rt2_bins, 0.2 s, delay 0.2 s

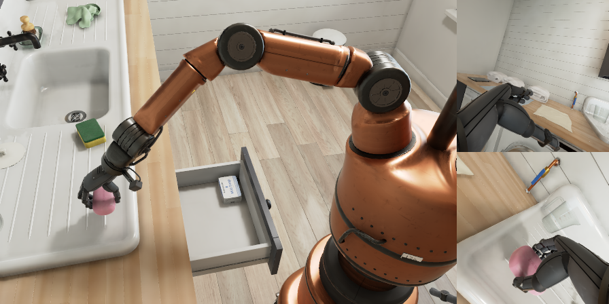R 492 -639 1002, -2 0 -100, 72 -69 -1, 49, tips 13 7 105, 18 68 105, 4 69 105, -11 69 102. L 406 87 1128, 18 -95 -25, -95 -10 -29, 81, tips 13 10 103, 18 -89 104, 3 -89 105, -11 -90 102. Camera 822 -83 1769, -60 -36 -71, -54 84 2

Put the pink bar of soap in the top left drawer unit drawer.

0 110 154 127 130 130 127 146 128 128 128 128 128 128 128 128 128 128 128 128 128 128 128 128 128 128 0 128 128 128 128 128 128 128 128 128 128 128 128
